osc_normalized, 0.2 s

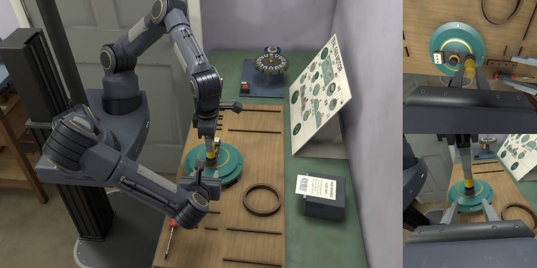R 454 -254 142, 1 91 -42, 100 -1 0, 52. L 454 -151 165, 0 0 -100, 0 -100 0, 25. Base. Camera 605 -987 958, -15 74 -66, 99 15 -6

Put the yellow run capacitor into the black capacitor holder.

[0.000, 0.000, 0.000, 0.000, 0.000, 0.000, 0.06, -0.001, 0.000, -0.005, -0.002, 0.004, -0.007, 1.00, 0.000, 0.000, 0.000]
